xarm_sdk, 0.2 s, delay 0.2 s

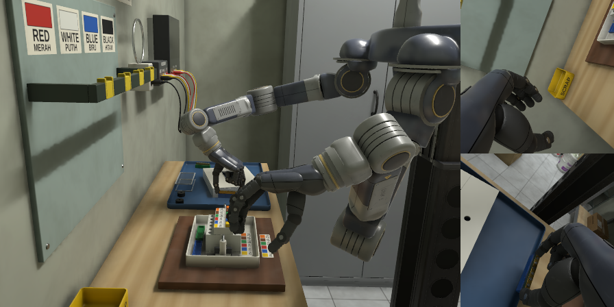R 454 -129 64, 3 1 -100, -100 2 -3, 34, tips 15 12 125, 15 78 125, 7 44 68, -10 41 61, -21 41 55. L 415 423 197, 42 27 -86, -84 48 -26, 46, tips 15 -16 124, 21 -77 125, 4 -78 125, -12 -78 122, -27 -80 109. Base. Camera 468 980 483, -1 -96 -26, -100 1 2
right.set_servo_cartesian([453.8, -129.3, 64.0, -178.3, 0.5, -90.9])
right.set_gripper_position(302)
right.move_thumb(14.7, 11.7, 124.5)
right.move_index(14.9, 77.6, 125.4)
right.move_middle(6.7, 43.9, 68.4)
right.move_ring(-9.9, 40.9, 60.8)
right.move_little(-21.1, 40.5, 55.0)
left.set_servo_cartesian([415.1, 423.1, 196.9, -163.2, 25.4, -112.4])
left.set_gripper_position(409)
left.move_thumb(15.2, -16.3, 124.2)
left.move_index(21.0, -77.5, 125.2)
left.move_middle(4.1, -77.7, 124.9)
left.move_ring(-12.4, -78.4, 121.7)
left.move_little(-27.5, -80.3, 109.2)
base.move(0.0, 0.0, 0.0)

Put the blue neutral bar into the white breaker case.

right.set_servo_cartesian([465.9, -76.7, 125.9, -163.3, 13.4, -107.4])
right.set_gripper_position(170)
right.move_thumb(15.8, 30.8, 122.1)
right.move_index(16.7, 59.5, 122.4)
right.move_middle(6.7, 44.1, 66.1)
right.move_ring(-10.0, 41.7, 59.4)
right.move_little(-21.5, 40.9, 53.8)
left.set_servo_cartesian([414.3, 422.8, 197.4, -163.1, 25.4, -112.3])
left.move_thumb(15.4, -16.2, 124.2)
left.move_index(21.0, -76.8, 125.6)
left.move_middle(4.1, -77.2, 125.2)
left.move_ring(-12.5, -78.7, 121.7)
left.move_little(-27.4, -80.2, 109.2)
